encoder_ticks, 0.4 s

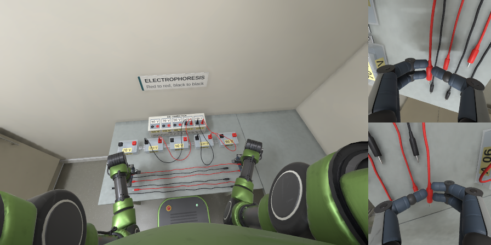R joints 32 -8 96 -13 -113 -29, 335 -391 869, 21 -1 -98, 97 -9 21, 6, tips 0 -12 128, 12 11 130, -12 11 130. L joints 17 -15 102 -8 -113 -18, 334 302 870, 23 0 -97, -97 -1 -23, 6, tips 0 12 128, 12 -11 131, -12 -12 131. Torso joints 788. Base. Camera 102 -7 1781, 55 -5 -84, -9 -100 0
2415,1959,3135,1902,765,1713,6,0,-12,128,12,11,130,-12,11,130,2241,1880,3208,1961,768,1845,6,0,12,128,12,-11,131,-12,-12,131,788,0,0,2048

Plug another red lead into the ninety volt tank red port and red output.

2525,1921,3226,2023,786,1624,0,0,-11,126,12,9,130,-12,9,129,2238,1825,3323,2154,790,1920,0,0,7,125,12,-8,130,-12,-9,129,788,0,0,2048
